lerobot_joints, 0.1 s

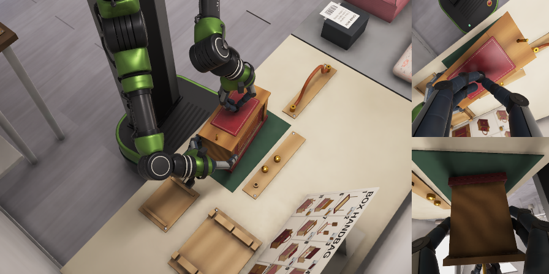R joints 46 10 48 67 -76 127, 415 -311 872, 0 81 -59, -100 0 0, 95, tips 0 -56 146, 12 56 147, -12 56 147. L joints -59 28 58 -38 -93 -78, 417 -207 975, 0 -2 -100, 74 67 -2, 4, tips 0 11 145, 12 -10 147, -12 -11 146. Torso joints 836. Base. Camera 762 -846 2039, -29 41 -86, 85 52 -4
{"right_j1.pos": 45.8, "right_j2.pos": 10.2, "right_j3.pos": 48.3, "right_j4.pos": 66.9, "right_j5.pos": -76.1, "right_j6.pos": 126.5, "right_grip.pos": 75, "right_thumb_x.pos": 0.0, "right_thumb_y.pos": -55.9, "right_thumb_z.pos": 145.5, "right_index_x.pos": 11.5, "right_index_y.pos": 55.8, "right_index_z.pos": 146.8, "right_middle_x.pos": -11.5, "right_middle_y.pos": 55.8, "right_middle_z.pos": 146.8, "left_j1.pos": -58.9, "left_j2.pos": 28.0, "left_j3.pos": 57.6, "left_j4.pos": -38.4, "left_j5.pos": -93.1, "left_j6.pos": -77.9, "left_grip.pos": 3, "left_thumb_x.pos": 0.0, "left_thumb_y.pos": 10.7, "left_thumb_z.pos": 145.2, "left_index_x.pos": 11.5, "left_index_y.pos": -9.8, "left_index_z.pos": 146.5, "left_middle_x.pos": -11.5, "left_middle_y.pos": -11.1, "left_middle_z.pos": 146.2, "t1.pos": 835.5, "forward.pos": 0.0, "left.pos": 0.0, "turn_left.pos": 0.0}

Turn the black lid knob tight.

{"right_j1.pos": 45.8, "right_j2.pos": 10.2, "right_j3.pos": 48.3, "right_j4.pos": 66.9, "right_j5.pos": -76.2, "right_j6.pos": 126.5, "right_grip.pos": 63, "right_thumb_x.pos": 0.0, "right_thumb_y.pos": -48.9, "right_thumb_z.pos": 145.5, "right_index_x.pos": 11.5, "right_index_y.pos": 49.8, "right_index_z.pos": 146.9, "right_middle_x.pos": -11.5, "right_middle_y.pos": 50.8, "right_middle_z.pos": 147.8, "left_j1.pos": -57.1, "left_j2.pos": 37.3, "left_j3.pos": 41.6, "left_j4.pos": -28.7, "left_j5.pos": -106.8, "left_j6.pos": -47.5, "left_grip.pos": 3, "left_thumb_x.pos": 0.0, "left_thumb_y.pos": 10.9, "left_thumb_z.pos": 145.6, "left_index_x.pos": 11.5, "left_index_y.pos": -9.8, "left_index_z.pos": 146.7, "left_middle_x.pos": -11.5, "left_middle_y.pos": -11.1, "left_middle_z.pos": 146.4, "t1.pos": 835.5, "forward.pos": 0.0, "left.pos": 0.1, "turn_left.pos": 0.0}
